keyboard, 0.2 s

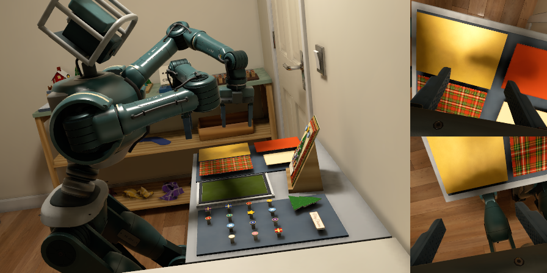R -119 429 1457, -2 100 1, 0 1 -100, 97. L 43 427 1456, -12 99 0, 99 12 -1, 75. Base. Camera 535, -4 30 95, 99 15 0

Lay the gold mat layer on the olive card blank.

R> d2 f31 x40 L> a1 f31
